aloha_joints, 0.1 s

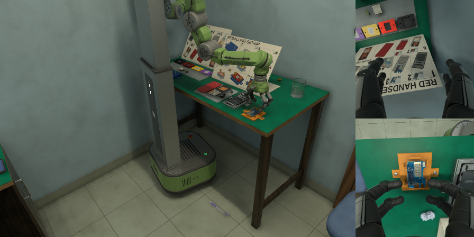R joints 65 -6 22 80 139 119 -28, 238 -535 851, 0 0 -100, -22 98 0, 45, tips 18 -30 131, 18 30 131, -18 30 131, -18 -30 131. L joints 40 -33 92 59 105 165 -26, 353 428 1087, 0 0 -100, 1 100 0, 126, tips 18 74 147, 18 -74 147, -18 -74 147, -18 74 147. Torso joints 836. Base. Camera -604 -1481 1585, 31 78 -54, 90 -42 -8
[0.706, -0.579, 1.608, 1.037, 1.833, 2.880, -0.453, 1.00, 0.018, 0.074, 0.147, 0.018, -0.074, 0.147, -0.018, -0.074, 0.147, -0.018, 0.074, 0.147, 1.134, -0.100, 0.385, 1.401, 2.433, 2.085, -0.490, 0.35, 0.018, -0.030, 0.131, 0.018, 0.030, 0.131, -0.018, 0.030, 0.131, -0.018, -0.030, 0.131, 0.836, 0.000, 0.000, 0.000]

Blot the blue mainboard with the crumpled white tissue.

[0.706, -0.578, 1.607, 1.037, 1.833, 2.880, -0.453, 1.00, 0.018, 0.074, 0.147, 0.018, -0.074, 0.147, -0.018, -0.074, 0.147, -0.018, 0.074, 0.147, 1.111, -0.104, 0.392, 1.408, 2.426, 2.099, -0.476, 0.36, 0.018, -0.030, 0.131, 0.018, 0.031, 0.131, -0.018, 0.031, 0.130, -0.018, -0.031, 0.131, 0.836, 0.000, 0.000, 0.000]
